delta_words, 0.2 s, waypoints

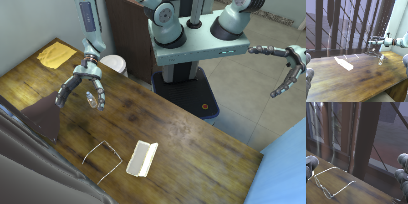R -300 672 426, -10 22 -97, -99 -6 9, 139, tips 0 -80 179, 15 82 180, -15 82 180. L 401 569 495, -94 7 -33, -33 -25 91, 152, tips 0 92 177, 15 -91 178, -15 -91 178. Camera 904, -2 84 54, 100 2 0

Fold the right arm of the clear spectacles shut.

R left 2 down 15 near 34 tipaway 4 cw 6 close 3t500504501i500496501m500496501 L right 0 tipaway 0
